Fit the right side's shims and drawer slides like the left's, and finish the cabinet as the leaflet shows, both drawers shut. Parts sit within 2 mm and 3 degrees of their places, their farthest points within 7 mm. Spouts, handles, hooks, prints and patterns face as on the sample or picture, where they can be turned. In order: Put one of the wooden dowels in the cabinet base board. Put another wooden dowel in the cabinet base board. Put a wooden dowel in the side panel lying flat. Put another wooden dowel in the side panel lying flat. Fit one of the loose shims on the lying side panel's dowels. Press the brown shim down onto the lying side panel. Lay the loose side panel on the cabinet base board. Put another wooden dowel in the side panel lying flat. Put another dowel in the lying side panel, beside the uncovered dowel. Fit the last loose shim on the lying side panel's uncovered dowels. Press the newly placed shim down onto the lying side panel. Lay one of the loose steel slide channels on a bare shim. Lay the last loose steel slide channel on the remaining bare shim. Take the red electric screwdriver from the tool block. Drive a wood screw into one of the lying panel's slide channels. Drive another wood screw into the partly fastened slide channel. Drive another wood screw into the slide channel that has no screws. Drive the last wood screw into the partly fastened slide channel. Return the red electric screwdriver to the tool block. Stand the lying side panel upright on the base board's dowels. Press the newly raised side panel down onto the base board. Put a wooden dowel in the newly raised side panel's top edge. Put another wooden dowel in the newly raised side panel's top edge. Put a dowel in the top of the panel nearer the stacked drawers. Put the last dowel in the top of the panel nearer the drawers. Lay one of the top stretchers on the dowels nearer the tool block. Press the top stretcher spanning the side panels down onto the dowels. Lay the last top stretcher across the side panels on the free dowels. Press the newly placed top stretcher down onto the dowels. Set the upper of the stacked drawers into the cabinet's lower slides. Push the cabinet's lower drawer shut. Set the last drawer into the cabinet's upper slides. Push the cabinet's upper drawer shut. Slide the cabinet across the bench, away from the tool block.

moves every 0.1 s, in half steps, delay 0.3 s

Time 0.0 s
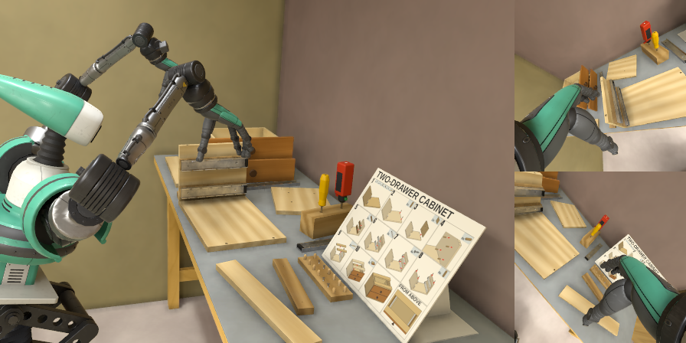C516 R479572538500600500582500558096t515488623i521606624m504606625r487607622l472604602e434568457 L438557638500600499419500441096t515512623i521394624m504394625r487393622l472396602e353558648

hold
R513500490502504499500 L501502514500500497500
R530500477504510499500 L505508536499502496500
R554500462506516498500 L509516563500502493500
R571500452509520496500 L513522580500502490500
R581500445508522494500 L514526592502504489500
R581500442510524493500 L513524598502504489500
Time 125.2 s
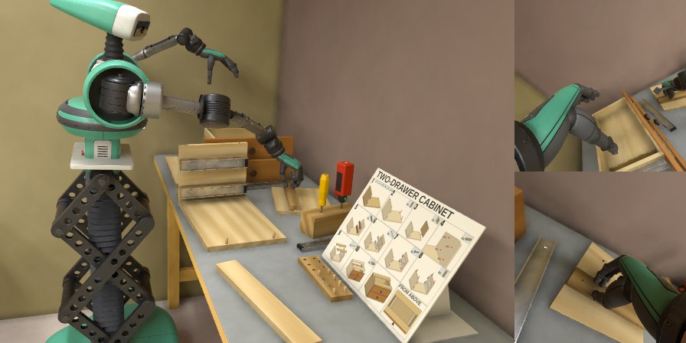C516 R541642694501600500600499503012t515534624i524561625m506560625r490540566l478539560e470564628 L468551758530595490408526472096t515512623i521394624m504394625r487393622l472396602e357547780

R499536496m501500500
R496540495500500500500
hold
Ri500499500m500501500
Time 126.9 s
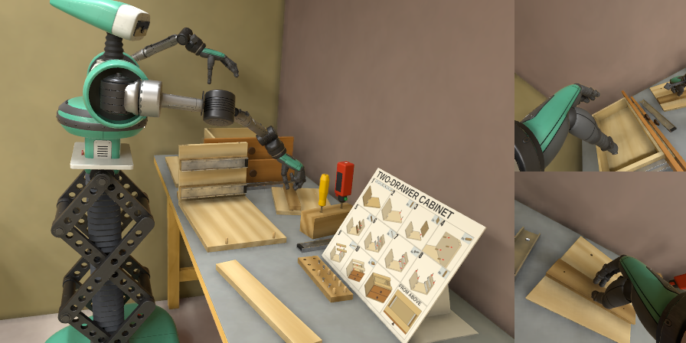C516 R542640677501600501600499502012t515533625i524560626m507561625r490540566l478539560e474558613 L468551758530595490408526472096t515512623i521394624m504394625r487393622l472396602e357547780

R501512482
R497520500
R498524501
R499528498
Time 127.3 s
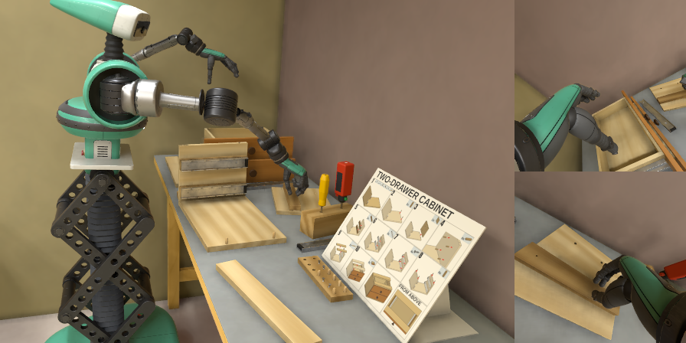C516 R542641669501600501600499502012t515533625i524560626m507561625r490540566l478539560e475556604 L468551758530595490408526472096t515512623i521394624m504394625r487393622l472396602e357547780

R499536498
hold
R500536497t502499500
hold
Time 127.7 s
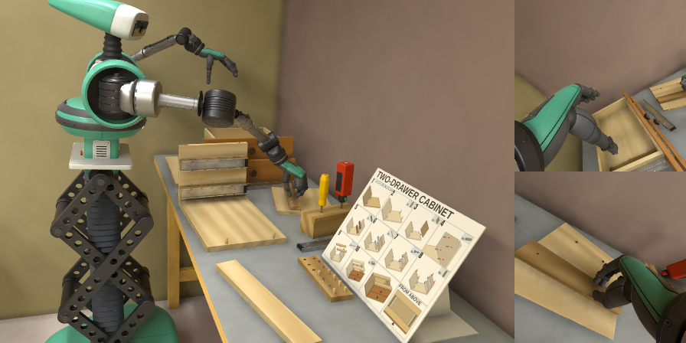C516 R542642669501600501600499502011t514534624i524560626m507561625r490540566l478539560e475558604 L467551757530595490408527472096t515512623i521394624m504394625r487393622l472396602e357547780

Rt503498500
hold
Rm499500501
R498532497t504500501
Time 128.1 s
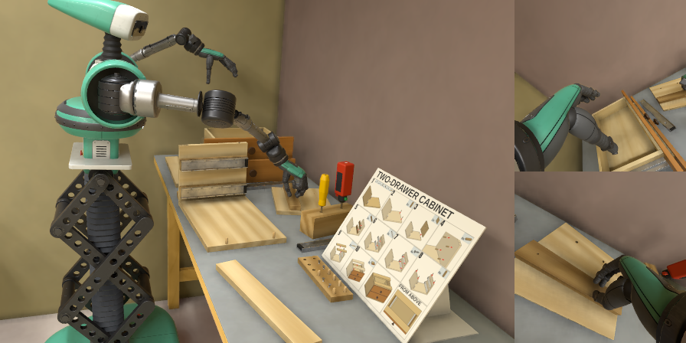C516 R542642669501600501600498502012t513533623i524559625m507560625r490540566l478539560e475558604 L467551758530595490408526472096t515512623i521394624m504394625r487393622l472396602e357547780

R498518497
R499502498
R500498497t504499501i500501500
Rt503499501
hold
R498500501m501501500
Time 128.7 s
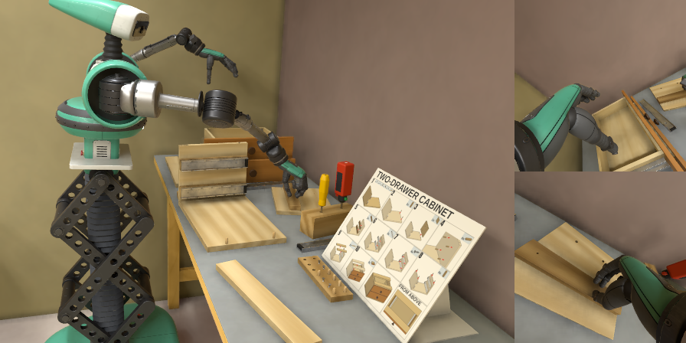C516 R542642669501600501600499503012t516533624i524560625m506560625r490540566l478539560e475557604 L468551758530595490408526472096t515512623i521394624m504394625r487393622l472396602e357547780

Rt499500500
Rt498500500
R501502502
Rt498500500
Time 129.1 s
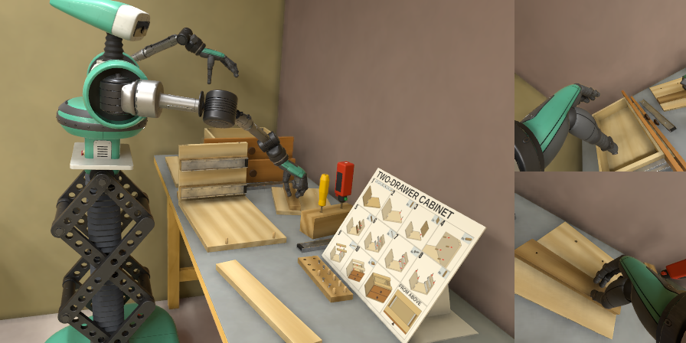C516 R542642669501600500600499502013t518533625i524561625m506560626r490540566l478539560e475557604 L468551758530595490408526472096t515512623i521394624m504394625r487393622l472396602e357547780

Rt498501500
hold
Rt498501499
hold
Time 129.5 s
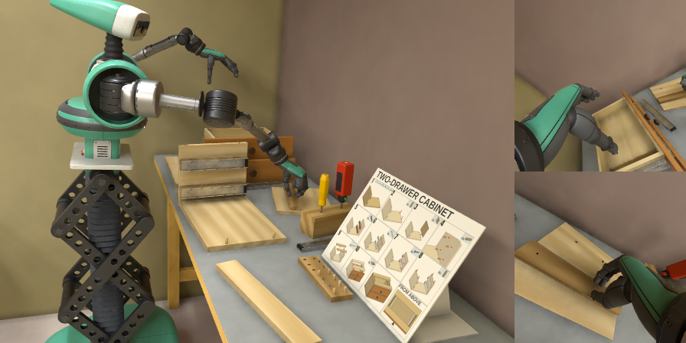C516 R542642669501600501600499502012t515534624i524561625m507561626r490540566l478539560e475557604 L468551758530595490408526472096t515512623i521394624m504394625r487393622l472396602e357547780

R500492500
R500472500t499500500e501480494
R501466502e501476494
R502478499t501500500
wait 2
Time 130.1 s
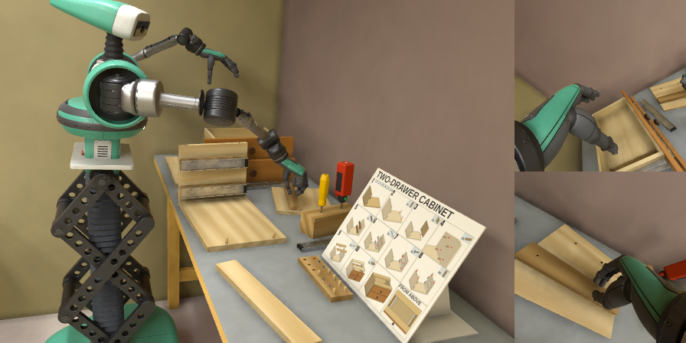C516 R542637669501600501600499502012t514534624i524561625m507561625r490540566l478539560e475554603 L468551758530595490408526472096t515512623i521394624m504394625r487393622l472396602e357547780

hold
Rt500498501i500502501
Rt499489503i500513503m500507502r500499505l501500501
Rt499473502i499529502m499521503r499501525l502497513
Rt500463499i498534499m498535501r496527550l499509537
Rt501466496i497530496m497535498r497558548l494542546
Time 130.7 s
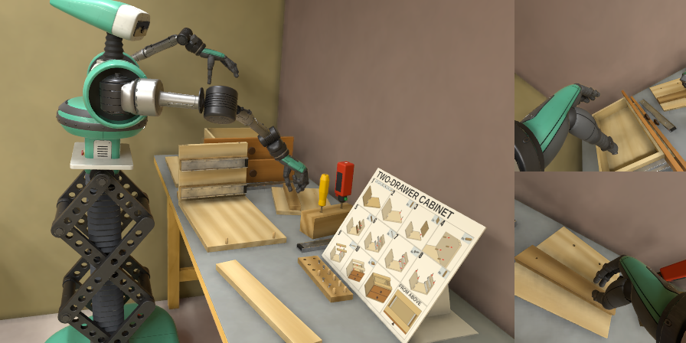C516 R542637669501600501600499502015t515532625i524562626m507561626r490540566l478539560e475554603 L468551758530595490408526472096t515512623i521394624m504394625r487393622l472396602e357547780

Rm498524497r499557527l491561528
Rl495550505
Rm500504499r501516498l499525494
Rr500509498l500510495
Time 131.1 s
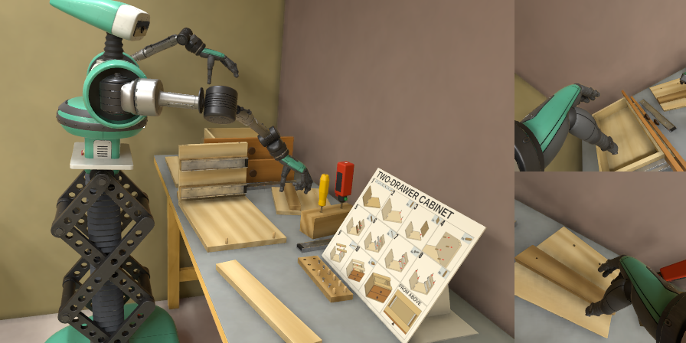C516 R542637669501600500600499502096t515491624i521604625m504602626r487589624l473576610e475554603 L468551758530595490408526472096t515512623i521394624m504394625r487393622l472396602e357547780

Rt500504501i500499500m500499500r499503499l500501500
R498496517t500512501i500494501m500493500r500494499l500494503
R496490538t500516501i500489501m500488500r500489500l500490504
R495494546t500514501i500486501m500488500r500489500l500491504
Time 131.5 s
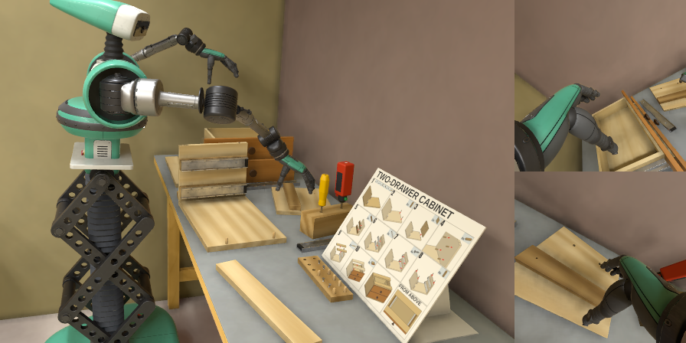C516 R542637669501600500600499502096t515489623i521605624m504606625r488605622l472600605e475554603 L468551758530595490408526472096t515512623i521394624m504394625r487393622l472396602e357547780

R495504541t500512500i500488500m500488500r500488500l500491502
R496510525t500506500i500489500m500488500r500488500l500494501
R497506510t500505500i500497500m500495500r500495500
R500500500500500500500i500496500m500495500r500496500
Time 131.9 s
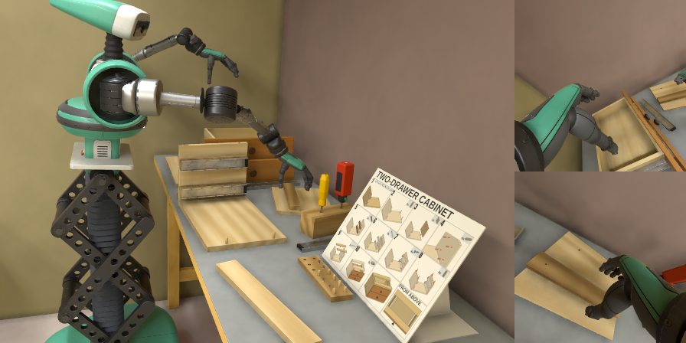C516 R542636676501600500600499502072t515505625i521591626m504593625r488593622l472590609e475556609 L468551758530595490408526472096t515512623i521394624m504394625r487393622l472396602e357547780

Rt500505500i500498500m500499500
Rt500499500i500501500r500499500
Rt500499500i500499500m500499500
hold
